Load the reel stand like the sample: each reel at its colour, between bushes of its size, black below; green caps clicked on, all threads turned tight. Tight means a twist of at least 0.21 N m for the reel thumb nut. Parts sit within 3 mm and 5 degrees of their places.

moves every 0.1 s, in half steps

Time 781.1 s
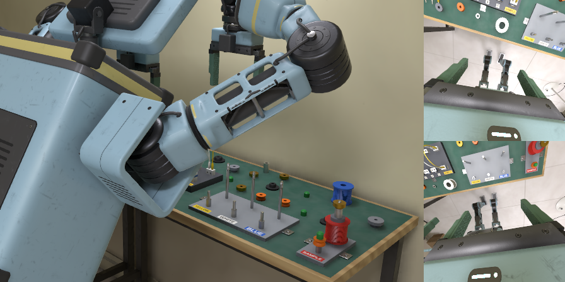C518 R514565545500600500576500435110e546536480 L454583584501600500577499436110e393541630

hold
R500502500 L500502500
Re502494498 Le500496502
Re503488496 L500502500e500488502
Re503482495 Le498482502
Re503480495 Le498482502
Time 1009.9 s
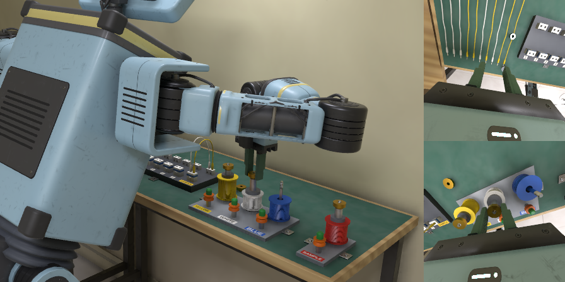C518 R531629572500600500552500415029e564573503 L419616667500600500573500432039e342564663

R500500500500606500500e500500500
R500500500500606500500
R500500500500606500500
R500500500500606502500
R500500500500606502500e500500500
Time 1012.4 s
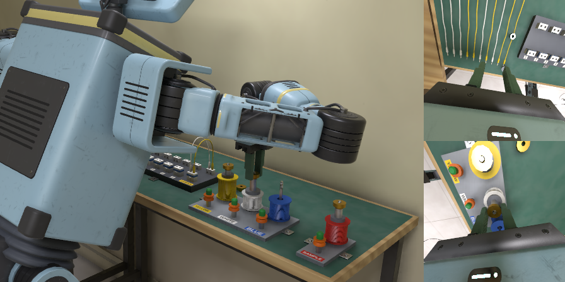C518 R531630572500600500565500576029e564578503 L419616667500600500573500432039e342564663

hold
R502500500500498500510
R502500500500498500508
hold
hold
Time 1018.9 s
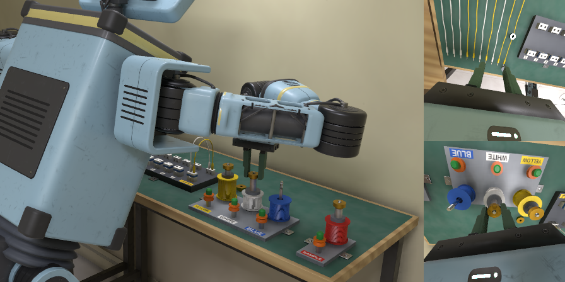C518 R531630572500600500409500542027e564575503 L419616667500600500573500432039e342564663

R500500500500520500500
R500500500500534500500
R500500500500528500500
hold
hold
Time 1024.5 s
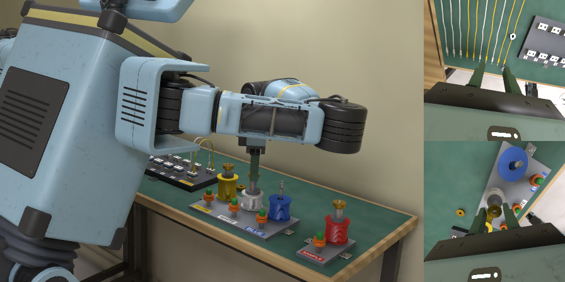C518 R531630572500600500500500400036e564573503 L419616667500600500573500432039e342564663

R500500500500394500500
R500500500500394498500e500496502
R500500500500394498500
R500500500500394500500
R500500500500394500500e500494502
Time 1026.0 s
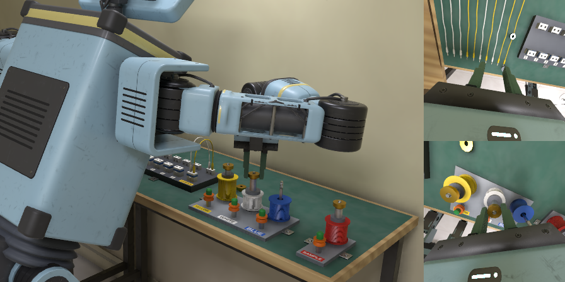C518 R531630572500600500599500489028e564572503 L419616667500600500573500432039e342564663

R500500500500540500500
R500500500500574500500e500498500
R500500500500590500500
R500500500500594500500
R500500500500598502500
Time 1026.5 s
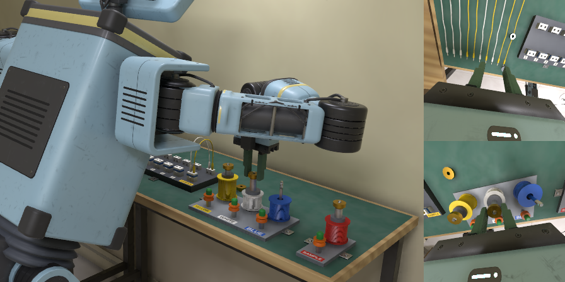C518 R531630572500600500569500428030e564573503 L419616667500600500573500432039e342564663

R500500500500598502500e500500500
R500500500500596500500
R500500500500596500500
R500500500500596500500
R500500500500598500500e500500500
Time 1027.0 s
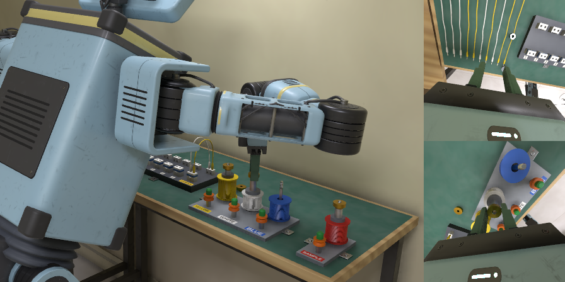C518 R531630572501600500489500401029e564574503 L419616667500600500573500432039e342564663

R500500500500598500500
R500500500500590500500
R500500500500556500500
R502500500502522500500
hold
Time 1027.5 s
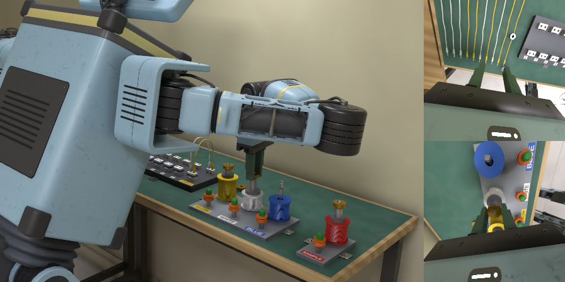C518 R531630572500600500441500419029e564574503 L419616667500600500573500432039e342563663

hold
R500500500500502500512
hold
hold
hold
R500490500
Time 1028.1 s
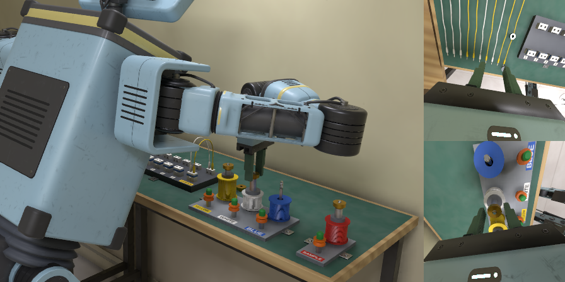C518 R531630572500600500441500420041e564574502 L419616667500600500573500432039e342563663

R500472502
R481460515500496500500
R446460536500488500500e503480566
R420466553500484500500e496482601
R410472562498484500500e489488616
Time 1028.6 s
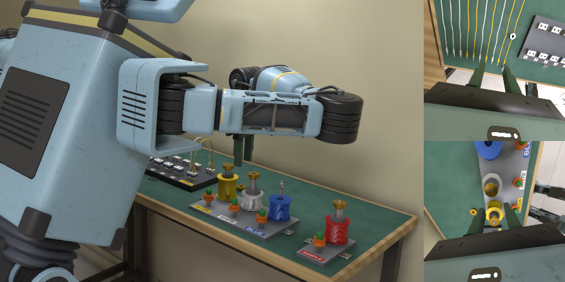C518 R521621579500600500446500416041e564571515 L419616667500600500573500432039e342564663

R410480562500486500500e476490620
R408484561500486500500
R408482563500484500500
R408484563500484502500
R408486563502486502500
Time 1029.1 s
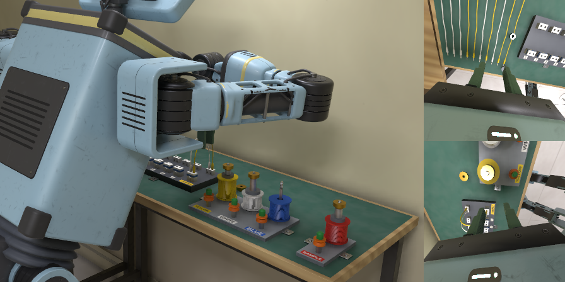C518 R497616596500600499459500409041e555568547 L419616667500600500573500432039e342564663

R408488563502486500500
R406488563500484500500
R408490563500484500500
R413496558502486500500
R424502552502486500500
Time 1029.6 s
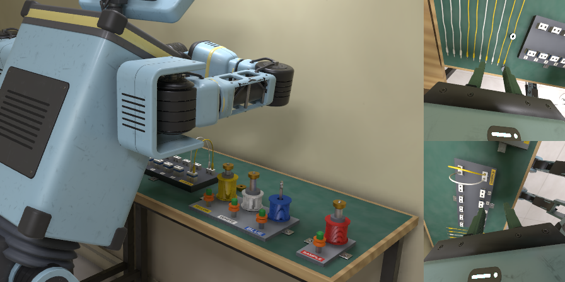C518 R474613612501600500470500404041e536566571 L419616667500600500573500432039e342564663

R443508540502488502500
R465512524502492502500
R484512511500496500500
hold
hold
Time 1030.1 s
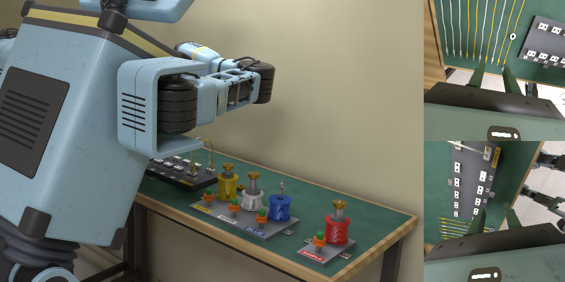C518 R463615619500600500478500402041e527567577 L419616667500600500573500432039e342564663

hold
hold
hold
R502502500
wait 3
B500501500
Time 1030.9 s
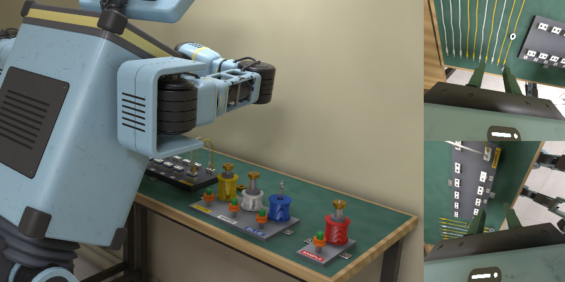C518 R464616619500600500478500402041e527567577 L419616667500600500573500432039e342564663

B499505500
B497511500
B496517500
B495522500
B494526500
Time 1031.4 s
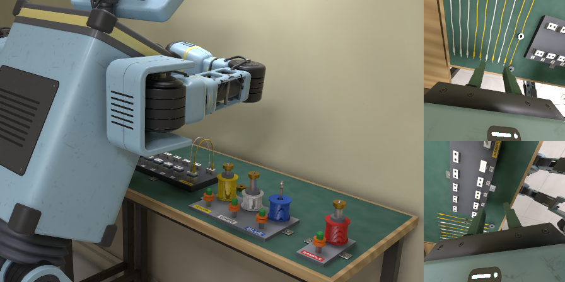C518 R458616623500600500478500402041e521567581 L413616671500600500573500432039e336564667

B492529499
B492532499
B491535500
B491536500
B491537500
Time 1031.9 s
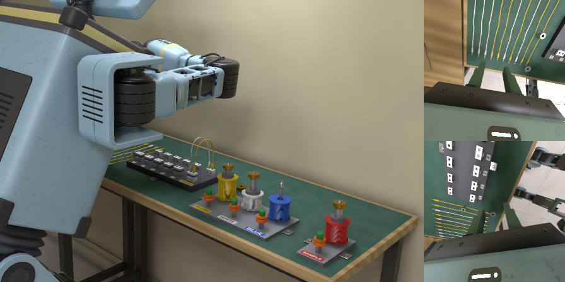C518 R440616633500600500478500402041e506567589 L396616681500600500573500432039e321564675

B492536500
B492534500
B492531499
B493528499
B494524500
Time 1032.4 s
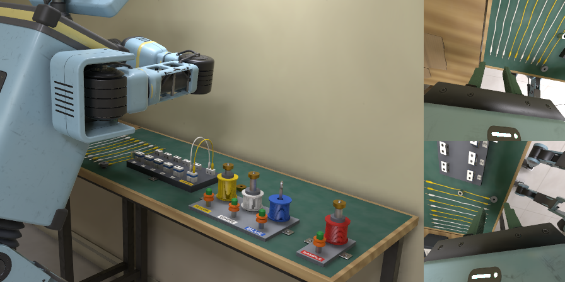C518 R425616641500600500478500403041e490567598 L381616689500600500573500432039e305564685

B495519500
B496514500
B498509500
hold
hold
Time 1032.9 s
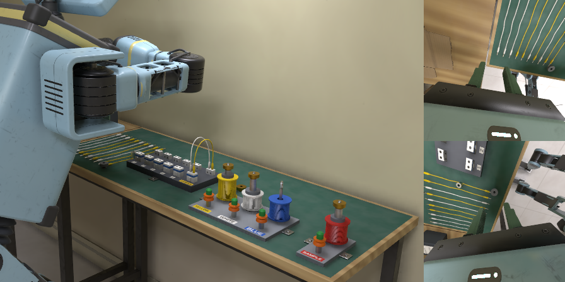C518 R420616644500600500478500403041e484567602 L376616692500600500573500432039e299564688

hold
hold
hold
hold
hold
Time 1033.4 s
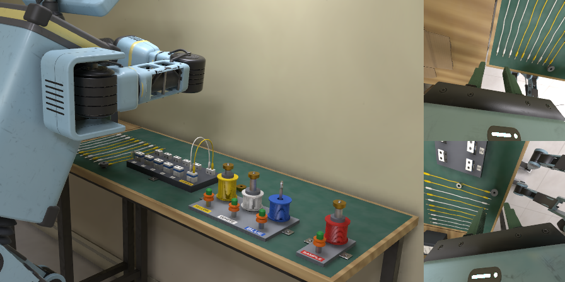C518 R420616644500600500478500403041e484567601 L376616692500600500573500432039e299564688

R500504500
R498518500500496500500
R498540502500492500500
R495572503500488500500
R495596503500484500500
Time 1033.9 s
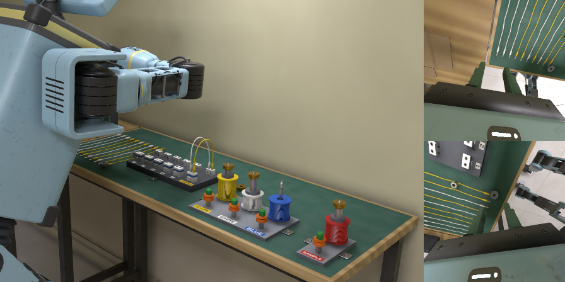C518 R420625644500600500483500402041e483572602 L376616692500600500573500432039e299564688

R498598502500482500500
R500584500502484500500
R500560500502490502500
R500536500500494502500
R500516500
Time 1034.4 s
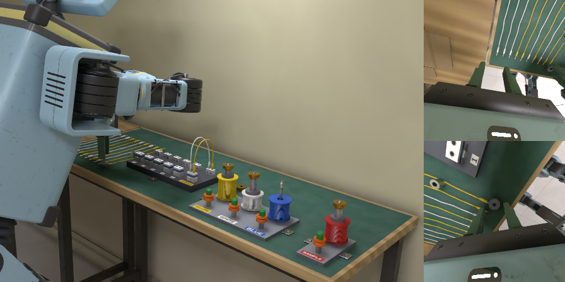C518 R420645644500600500495499400041e483582601 L376616692500600500573500432039e299564688

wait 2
R500500500
hold
R500508500
R500522500
R500530500
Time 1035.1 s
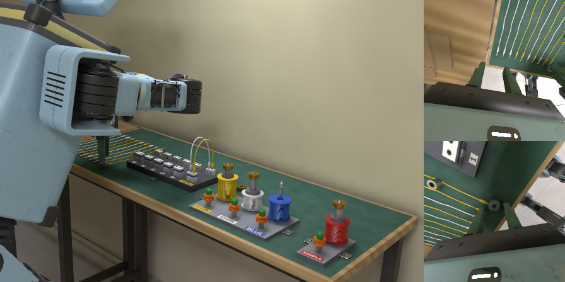C518 R420646644500600500495500400041e482584601 L376616692500600500573500432039e299564688

R500530500
R500522500
hold
hold
R500500500500500500460
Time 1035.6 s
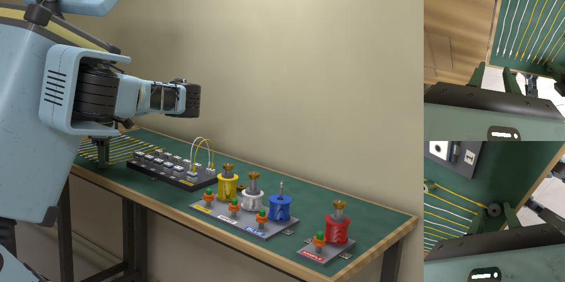C518 R420651644500600500495500400041e482586600 L376616692500600500573500432039e299564688

hold
hold
hold
hold
hold
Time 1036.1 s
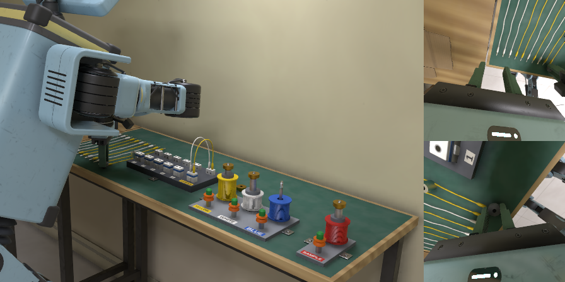C518 R420651644500600500495500400025e482586600 L376616692500600500573500432039e299564688

R500482500
R505460497
R524438484500498498500
R544426472500496498500
R561428459500496500500
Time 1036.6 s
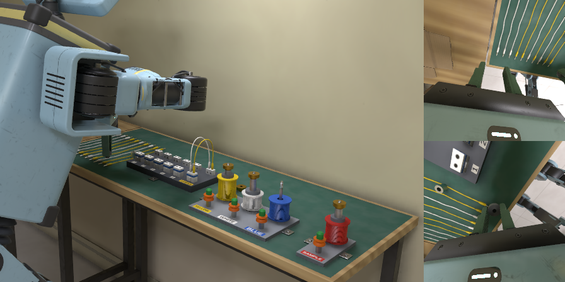C518 R424639641500600500496500400025e487579598 L376616692500600500573500432039e299564688

R575440450500496500500
R582454445498496500500
R585462443498496500500
R587470442
R591476441500496500500
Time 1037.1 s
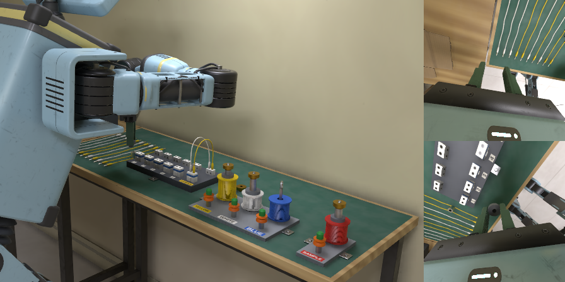C518 R446627626500600500500500400025e506572579 L376616692500600500573500432039e299564688

R592480439
R590478438498498500500e551480396
R589480440498498500500e542480394
R589480442498496500500e534484391
R591480441
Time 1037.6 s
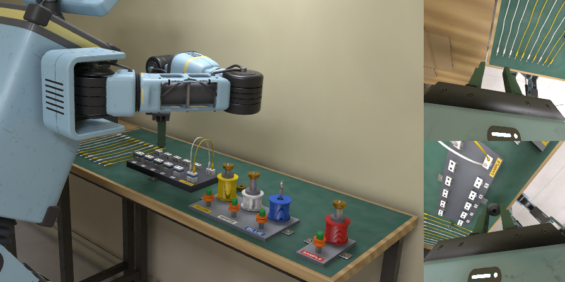C518 R467622611499600500502500400025e519568550 L376616692500600500573500432039e299564688

R589480440500498498500
R589480440500496498500
R589480440
R589480440498498500500
R591480441498498500500e488488406
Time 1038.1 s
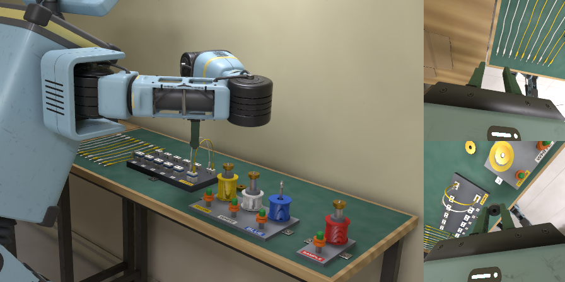C518 R491616595500600500505500400025e520566521 L376616692500600500573500432039e299564688

R591480441500496500500
R589480440500496498500
R589480440
R591482441498498500500
R591482441498496500500
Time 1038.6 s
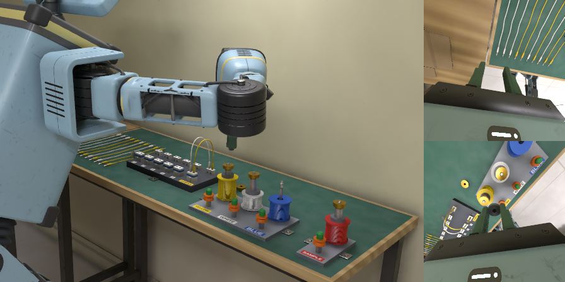C518 R515610578500600500508500400025e515565501 L376616692500600500573500432039e299564688

R589484440
R591488441500496498500
R589494442
R580504447500496498500
R566512456
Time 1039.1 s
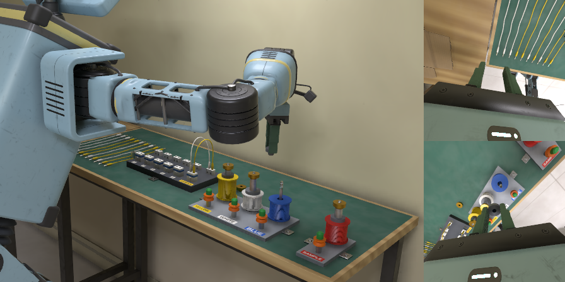C518 R541608561500600500512500401025e510566492 L376616692500600500573500432039e299564688

R542518474
R519520487498498500500
R505512497
R502504500
hold
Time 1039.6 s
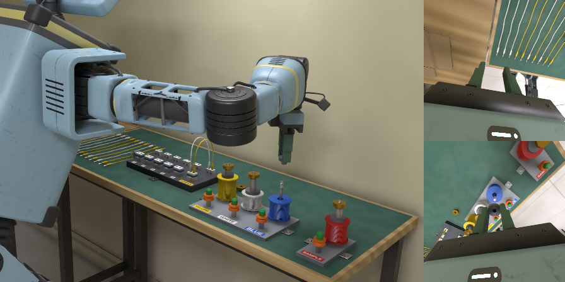C518 R547611557500600500513500401025e510566491 L376616692500600500573500432039e299564688

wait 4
R498500502
hold
hold
hold
R498512498
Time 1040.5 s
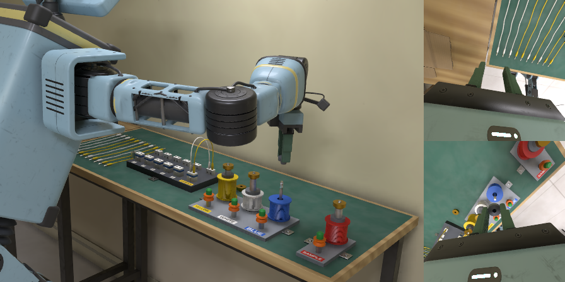C518 R547611557500600500513500401025e510566491 L376616692500600500573500432039e299564688

R499526496
R499534496
R500532498
R500532500
R500530500
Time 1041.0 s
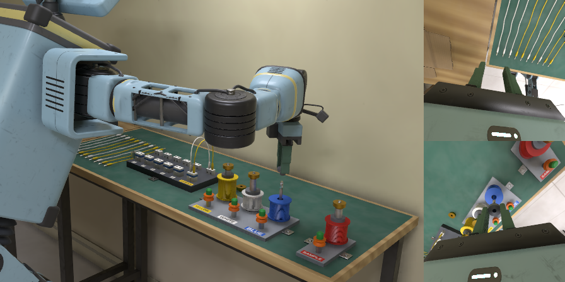C518 R547619556500600500513500401025e509568490 L376616692500600500573500432039e299564688

R498524500
R500516500
R500512500
R500510502
R500506500
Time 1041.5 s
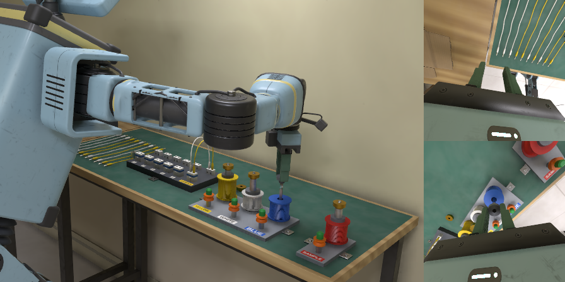C518 R546624556500600500513500401025e509569489 L376616692500600500573500432039e299564688

R500502500
hold
hold
R500508500e500494498
R500516500
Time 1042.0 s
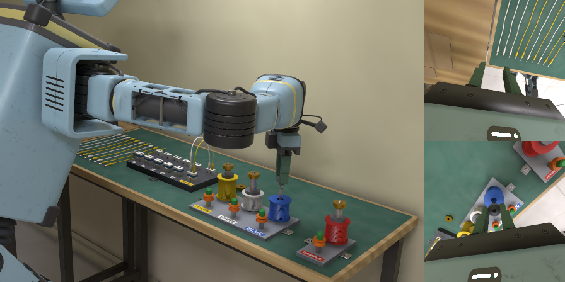C518 R546625556500600500513500401025e509568490 L376616692500600500573500432039e299564688

R500520500
R500522500
hold
hold
hold
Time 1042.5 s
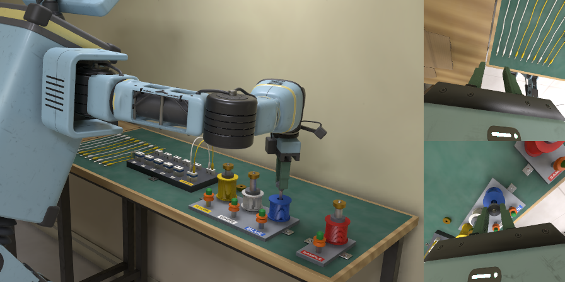C518 R546629557500600500513500401025e509568490 L376616692500600500573500432039e299564688

R500514500
R500528500
R500534500
R500532500
R500526500
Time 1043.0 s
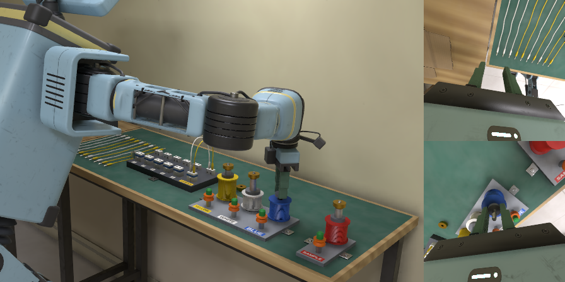C518 R546636557500600499513499401025e509570490 L376616692500600500573500432039e299564688

R500518500
R500510500
hold
hold
R500504500500500500514
hold
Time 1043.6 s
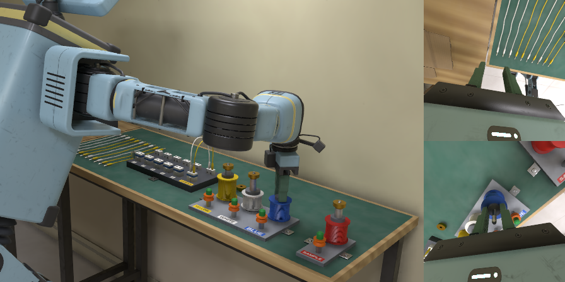C518 R546637557500600500513499401030e510570490 L376616692500600500573500432039e299564688

R500502500
hold
R500490500
R500472500
R495444507
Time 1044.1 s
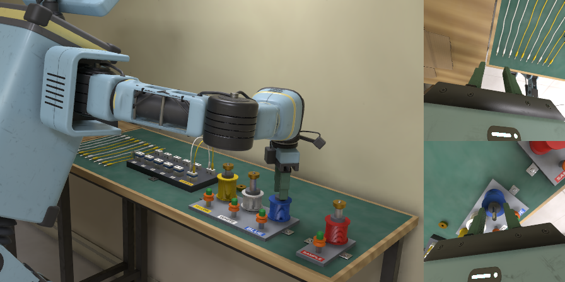C518 R546635557500600500513500401039e509570490 L376616692500600500573500432039e299564688

R482416517
R467408532500500500493
R451418549
R438440565e520484535
R428460573
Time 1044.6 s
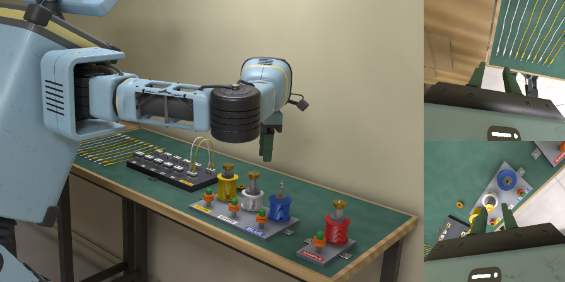C518 R535613569501600500513500401032e512566495 L376616692500600500573500432039e299564688

R423476578
R421490580
R420498582
R420502582
R421504580e518494583
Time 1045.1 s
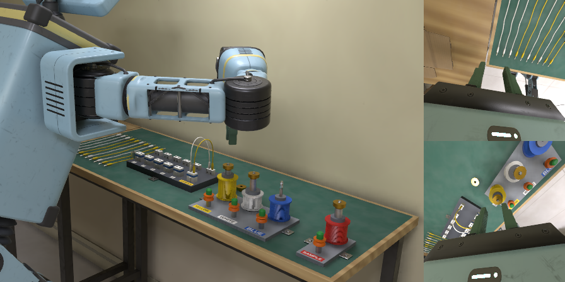C518 R514611591501600499513499401032e519565513 L376616692500600500573500432039e299564688

R421506580e513490586
R420506582
R420508582
R422508582
R422504582
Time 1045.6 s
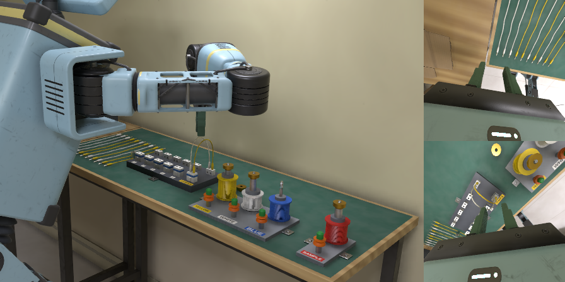C518 R495613611501600499513499401032e520565540 L376616692500600500573500432039e299563688

R421504580e484496601
R421504580e476494601
R423504580e468496600
R422504582502500502500e460496596
R421508580e452504597
